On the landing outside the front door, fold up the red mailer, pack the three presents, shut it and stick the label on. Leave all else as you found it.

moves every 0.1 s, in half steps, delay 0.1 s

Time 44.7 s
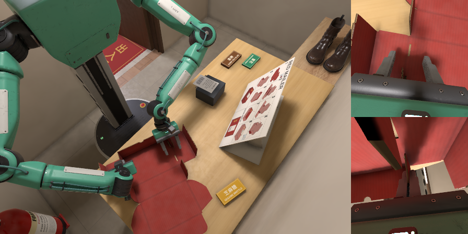C559 R421738334472572563409501458002e355653305 L479740347524583449409500458056e516666447

R496506503498500500512 L498540502
L498524500
hold
L498510502
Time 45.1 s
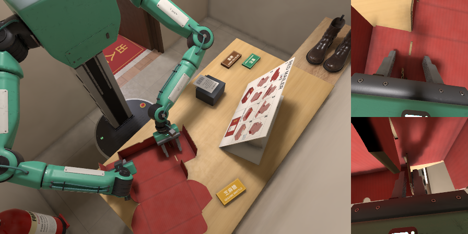C559 R421739335472573563409500459014e355653305 L479746347524583450409501458056e514669447

R498500502498500500514
hold
R501498496500498500509e505490497
R514480470
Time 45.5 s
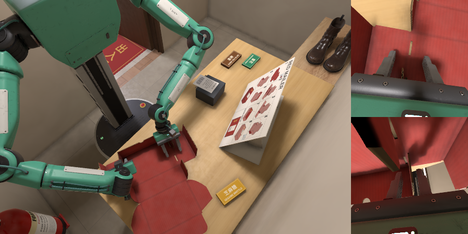C559 R421739334472573562409500458037e355653305 L479746347524583450409501458056e514669447

R529462441500500500503
R539462422
R540478416
R543492413
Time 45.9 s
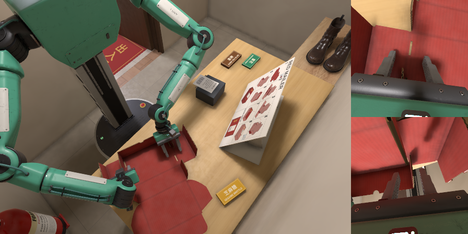C559 R428732320472573562409500458040e362650304 L479746347523584450409501458056e514669447

R541504414e577504519
R539522420
R534538428
R521534455
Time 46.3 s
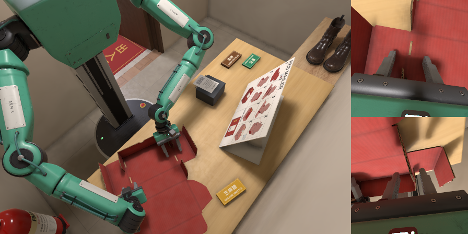C559 R436736302472572563409501458040e380654310 L479746347523584450409501458056e514669447

hold
hold
hold
hold
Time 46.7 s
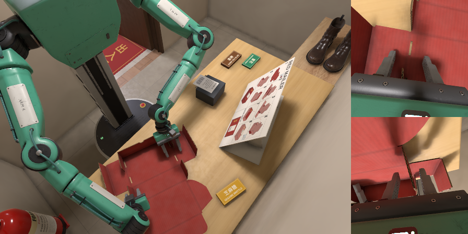C559 R437737300472573562409500458040e384655313 L479746347523583450409501458056e514669447

R502504502498500500480
R503506504498498500470
R503506505
hold
